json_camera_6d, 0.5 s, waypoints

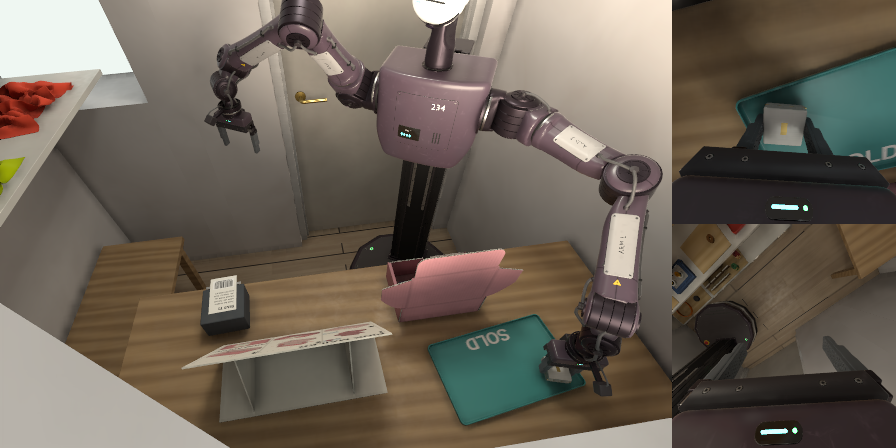R -316 -264 1158, 4 65 76, -92 -28 29, 110. L 556 366 873, 4 66 75, -99 -8 12, 53. Base. Camera 946, -4 -66 -75
{"right": {"position": [-0.316, -0.264, 1.158], "rotation": [-0.396, 0.705, -0.589, -0.917, -0.276, 0.287], "gripper": 0.110}, "left": {"position": [0.556, 0.366, 0.873], "rotation": [-0.142, 0.750, -0.646, -0.989, -0.080, 0.125], "gripper": 0.053}, "base": [0.000, 0.000, 0.000]}

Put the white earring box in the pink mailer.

{"right": {"position": [-0.316, -0.264, 1.159], "rotation": [-0.396, 0.704, -0.589, -0.917, -0.276, 0.287], "gripper": 0.110}, "left": {"position": [0.468, 0.222, 0.766], "rotation": [-0.518, 0.580, -0.629, -0.853, -0.402, 0.332], "gripper": 0.043}, "base": [0.000, 0.000, 0.000]}
